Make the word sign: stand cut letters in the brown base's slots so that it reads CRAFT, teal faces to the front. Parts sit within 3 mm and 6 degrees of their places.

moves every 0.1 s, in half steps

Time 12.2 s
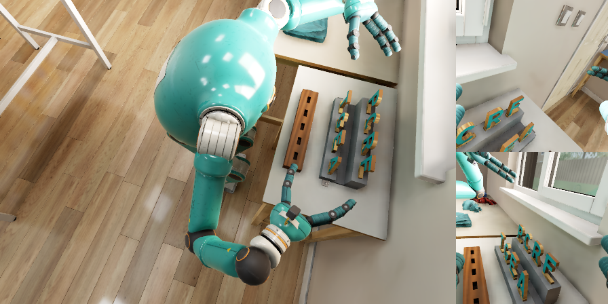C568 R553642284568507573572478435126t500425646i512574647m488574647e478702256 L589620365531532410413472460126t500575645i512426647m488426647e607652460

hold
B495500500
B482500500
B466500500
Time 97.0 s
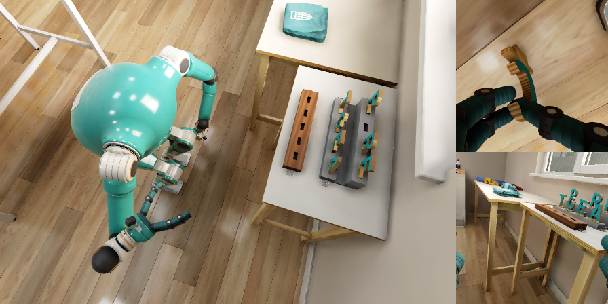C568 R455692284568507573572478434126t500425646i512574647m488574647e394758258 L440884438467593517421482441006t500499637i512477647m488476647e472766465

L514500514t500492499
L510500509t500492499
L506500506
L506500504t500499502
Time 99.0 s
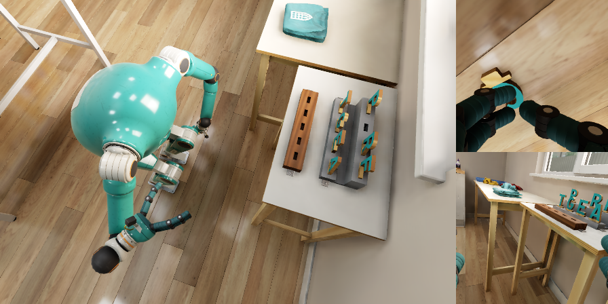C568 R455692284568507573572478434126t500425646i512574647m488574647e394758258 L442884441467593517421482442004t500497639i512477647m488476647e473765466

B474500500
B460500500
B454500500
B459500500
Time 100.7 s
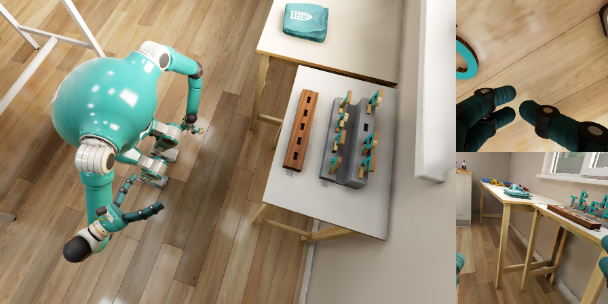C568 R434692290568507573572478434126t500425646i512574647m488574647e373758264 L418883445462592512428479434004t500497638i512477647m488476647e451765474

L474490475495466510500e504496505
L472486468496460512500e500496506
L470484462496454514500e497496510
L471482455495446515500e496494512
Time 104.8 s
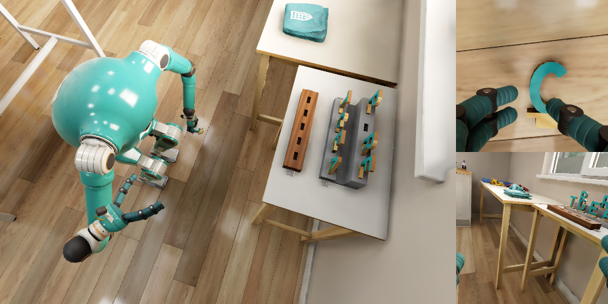C568 R434692290568507573572478434126t500425646i512574647m488574647e373758264 L434897455500600500543500590027t500522645i512479647m488478647e440768477

L500522500
L500512500500500500500
hold
hold
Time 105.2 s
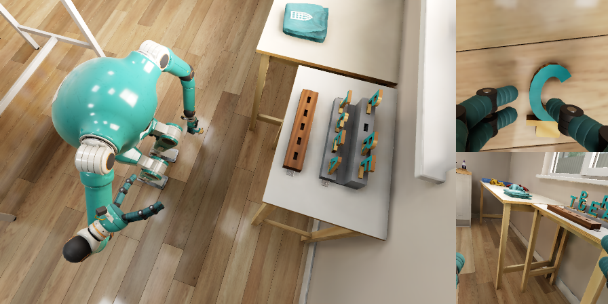C568 R434692290568507573572478434126t500425646i512574647m488574647e373758264 L434900455500600500543500590027t500522645i512479647m488478647e439770474

hold
L501502502
L499508503
L499510503
L501510502
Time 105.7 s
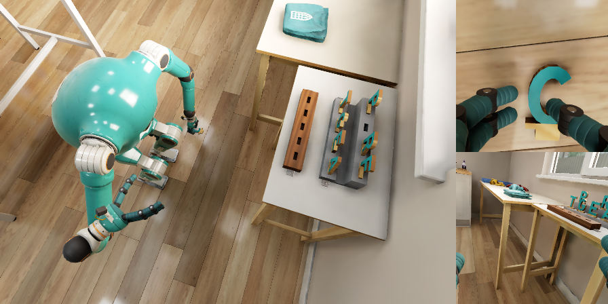C568 R434692290568507573572478434126t500425646i512574647m488574647e373758264 L434902456500600500543500590027t500522645i512479647m488478647e438771472

L500512500
L499512498
L500510500
L500510500
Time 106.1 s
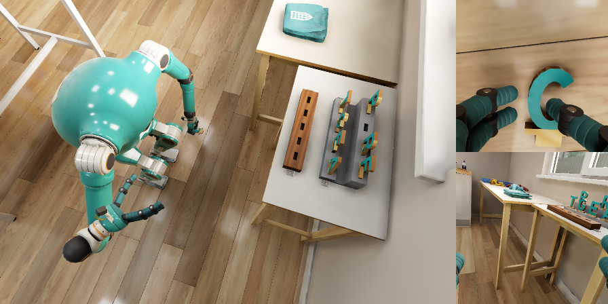C568 R434692290568507573572478434126t500425646i512574647m488574647e373758264 L434904456500600500543500590027t500522645i512479647m488478647e437772469

L500510500
L502510499
L502508499
L500506500
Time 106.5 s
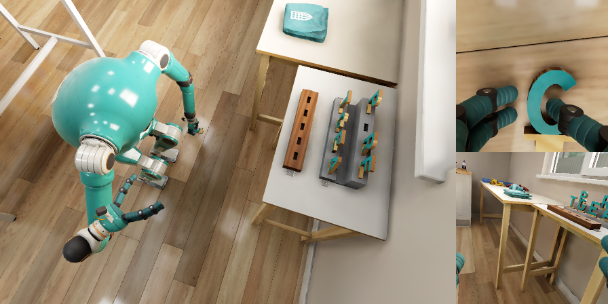C568 R434692290568507573572478434126t500425646i512574647m488574647e373758264 L434906456500600500543500590027t500522645i512479647m488478647e436774466

L498506501
L499506498
L500504500
L500500500
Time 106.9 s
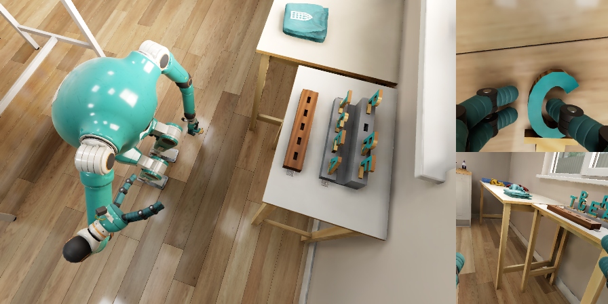C568 R434692290568507573572478434126t500425646i512574647m488574647e373758264 L434907455500600500543500590026t500522645i512479646m488479647e435775465

hold
hold
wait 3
L501500502t500495500i500505500m500505500
hold
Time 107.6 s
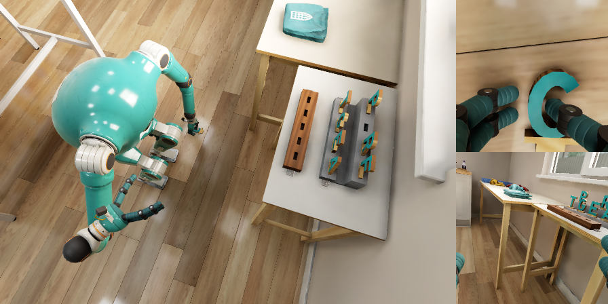C568 R434692290568507573572478434126t500425646i512574647m488574647e373758264 L434907456500600500543500590022t500520646i512481647m488481647e435775465

Lt500495500i500505500m500505500
L502502499t500495500i500505500m500505500
Lt500495500i500505500m500505500
Lt500495500i500505500m500505500
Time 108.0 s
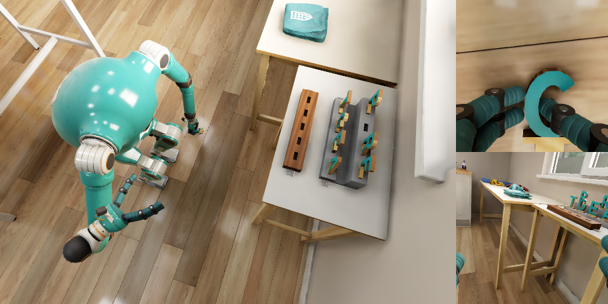C568 R434692290568507573572478434126t500425646i512574647m488574647e373758264 L434907455500600500543500590011t500514646i512486647m488486647e436775465

L500502500t500495500i500505500m500506500
Lt500499500i500506500m500506500
Li500504499m500501499
Lt500491496i500506497m500506497
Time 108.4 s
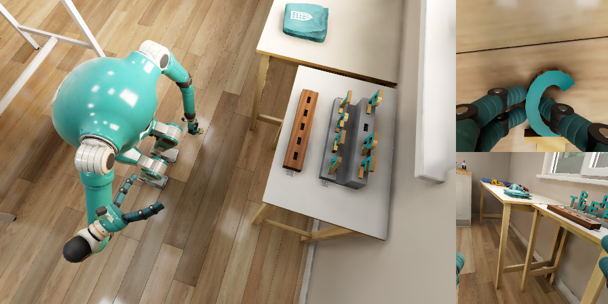C568 R434692290568507573572478434126t500425646i512574647m488574647e373758264 L434907455500600500543500590009t500514646i512487647m488488647e436774465

Lt500484493i500510495m500510495
Lt500481491i500513494m500514494
L500500500
L499496498
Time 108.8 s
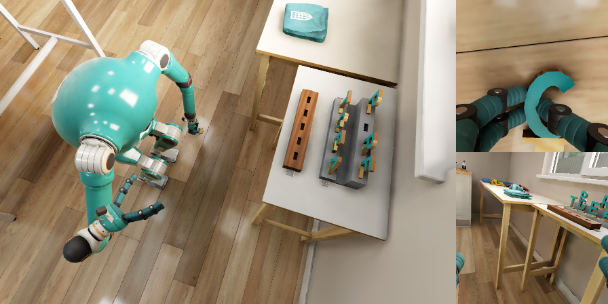C568 R434692290568507573572478434126t500425646i512574647m488574647e373758264 L434907456500600500543500590006t500512645i512488646m488489647e436775465

L500492500t500483492
L500488500
L500484500
L501480502
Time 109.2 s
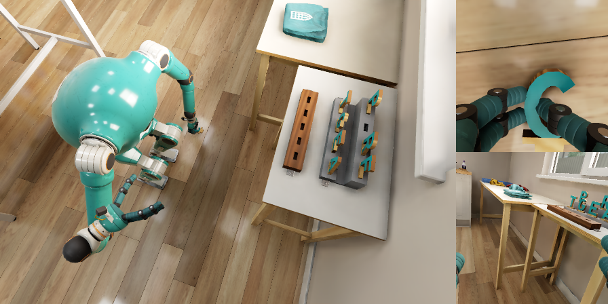C568 R434692290568507573572478434126t500425646i512574647m488574647e373758264 L434904456500600500543500590006t500512645i512488646m488489647e437773469

L500478500
L500480500
L500486500
L500492500
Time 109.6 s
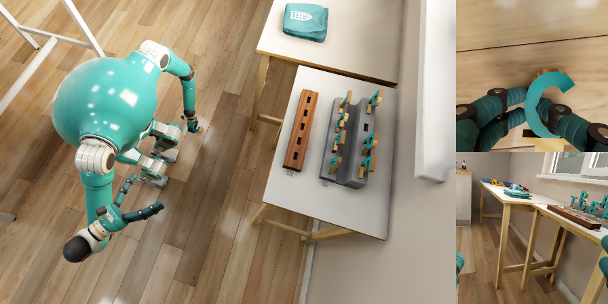C568 R434692290568507573572478434126t500425646i512574647m488574647e373758264 L434900456500600500543500590006t500512645i512488646m488489647e438770474

L500496500
hold
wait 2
R500496500 L500496500
R498488501e507490502 L502488499e496488501
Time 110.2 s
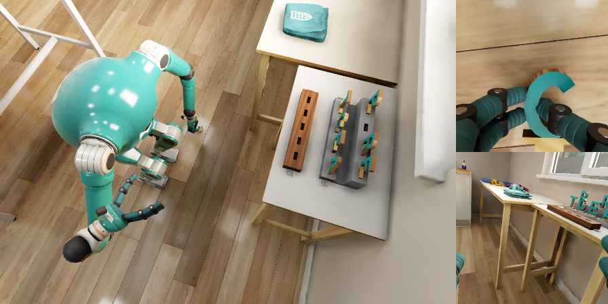C568 R434692290568507573572478434126t500425646i512574647m488574647e373758264 L434899456500600500543500590006t500512645i512488646m488489647e439769475

R498476501e510480505 L502476499e491476499
R498466501499500498500e509468507 L502466499e488466496
R498458501e508460506 L502460499e489458500
R500450500e508454499 L504450499499498498500e494452506
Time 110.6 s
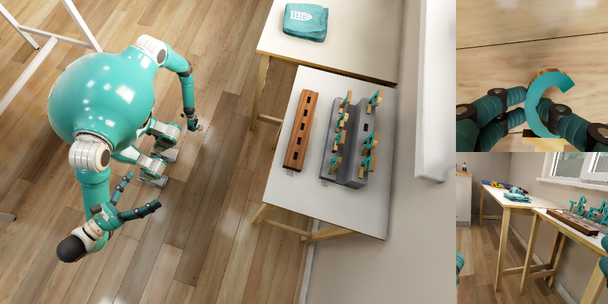C568 R433686291568507573572477435126t500425646i512574647m488574647e375751265 L435894455500600500543500590006t500512645i512488646m488489647e437762475

R500450500e508452497 L502448499e495450510
R500456500e504456501 L500456500500500500500e495456504
R499460498e501460504 L500460500e495460498
R499460498e501460504 L500460500e495460498
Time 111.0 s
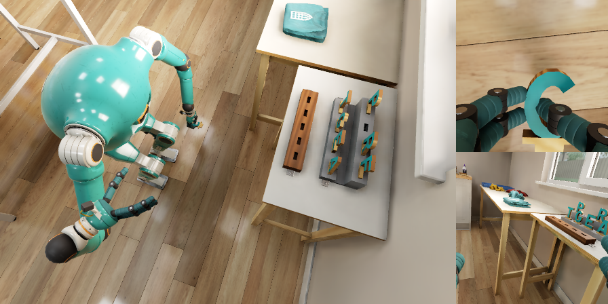C568 R433674291568507573572477435126t500425646i512574647m488574647e376741265 L435882455501600500543500590006t500512645i512488646m488489647e436752476

R500460500e503460503 L500460500e494460500
R502458499e503460501 L499458498e496460501
R502460499e501460504 L500460500e496460499
R500460500e501460504 L501460502e496460499
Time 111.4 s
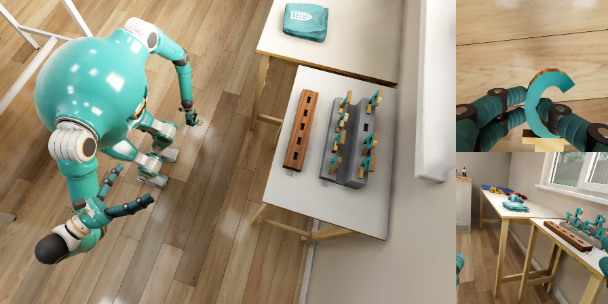C568 R433665291568507573572477435126t500425646i512574647m488574647e377732265 L436873455501600500543500590006t500512645i512488646m488489647e435743476

R500460500e501462504 L500460500e496460501
R500458500e502458499 L500456500e498458505
R500458500e502460499 L500458500e497458503
R500458500e503460501 L500458500e497460503
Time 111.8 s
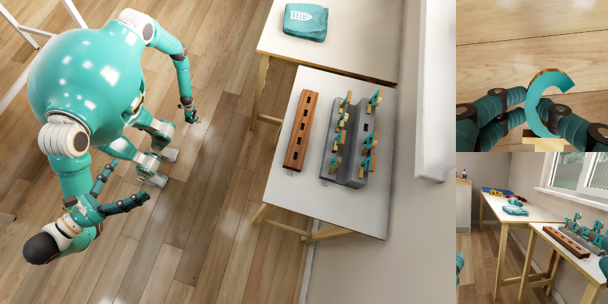C568 R433655291568507573572477435126t500425646i512574647m488574647e377722265 L436863455501600500543500590006t500512645i512488646m488489647e434734477

R500460500e503460501 L498458501e496460501
R500460500e501460502 L499458503e494460502
R502460499e501460502 L498460501e494460500
R502462499e499460504 L497462499e494462496
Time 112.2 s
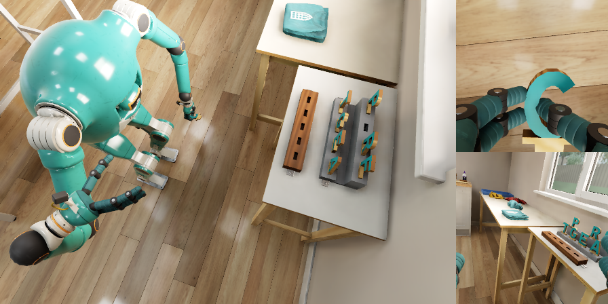C568 R433648291568507573572477435126t500425646i512574647m488574647e378713265 L435855455501600500543500590006t500512645i512488646m488489647e433725477

R500470500e498468511 L496470501501500502500e492466488
R500480500501500502500e498476511 L494480502e492476488
R502494499e498490505 L494492500e494490494
L496498501e496498501
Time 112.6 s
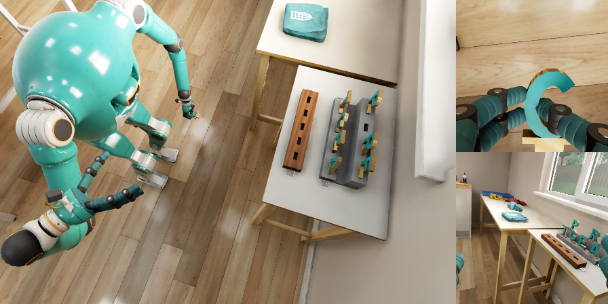C568 R434642291568507573572478435126t500425646i512574647m488574647e377708267 L434850455500600500543500590006t500512645i512488646m488489647e431719475

Le499500504
hold
hold
L518492490497494499500
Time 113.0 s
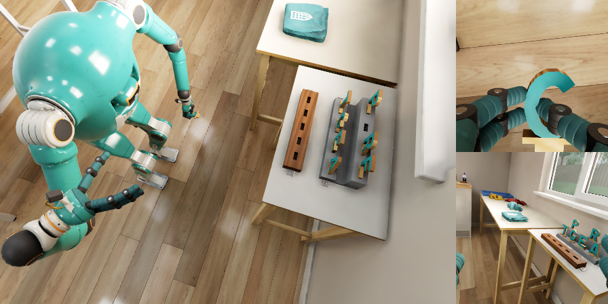C568 R434642290568507573572478435126t500425646i512574647m488574647e377708267 L434850456500600500543500590006t500512645i512488646m488489647e431720476

L534486475494486496500
L552476460491480493500
L564468452487474492500
L571462447485470493500
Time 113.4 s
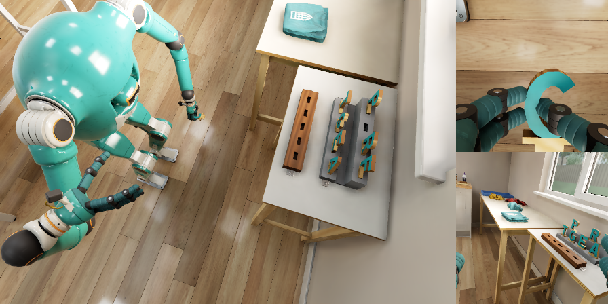C568 R434642290568507573572478435126t500425646i512574647m488574647e377708267 L444845448505600493529505596006t500512645i512488646m488489647e433717478

L569456450485468493500
L566452451484466491500
L561450457482468491500
L559446456480468492500
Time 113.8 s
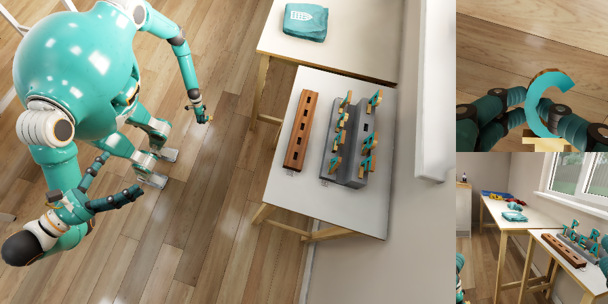C568 R434642291568507573572478435126t500425646i512574647m488574647e377708267 L459835437513598484506516599006t500512645i512488646m488489647e435714482

L558444460480468492500
L552444462481468494500
L551440465481468494500
L548440468481470494500
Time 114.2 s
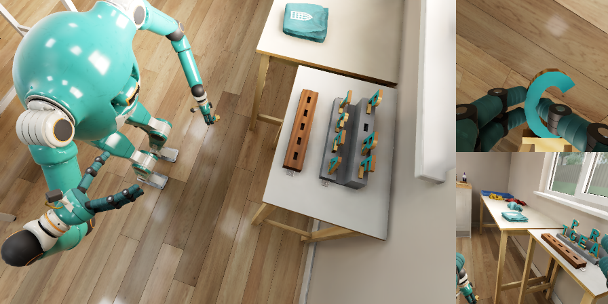C568 R434642291568507573572478435126t500425646i512574647m488574647e377708267 L470823429522594475485528595006t500512645i512488646m488489647e433712486

L544440469479470495500
L542438470479470495500
L543436472479470495500
L540436475477472495500
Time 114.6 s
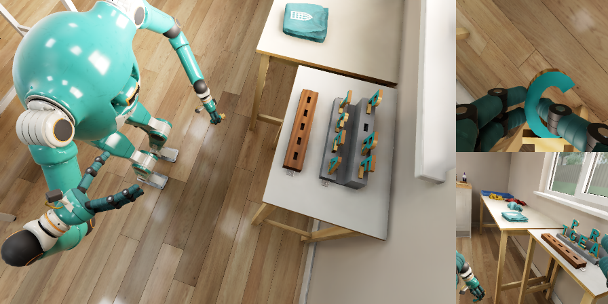C568 R434642291568507573572478435126t500425646i512574647m488574647e377708267 L481808422533588467464544582006t500512645i512488646m488489647e428711490

L540436475477472495500
L538436476476470498500
L536434477476470498500
L535434479476472498500
